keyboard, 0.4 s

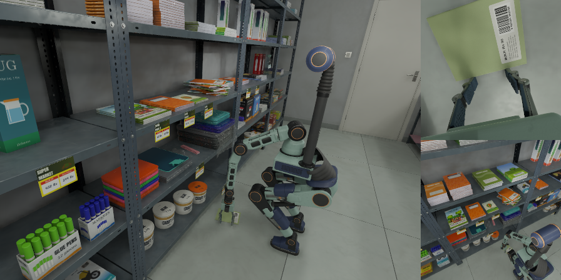R 187 1244 1410, 0 100 -1, 97 0 -25, 78. Base. Camera 1263, 2 38 93, 100 -5 0

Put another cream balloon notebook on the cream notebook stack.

> d17 w56 e9 z3
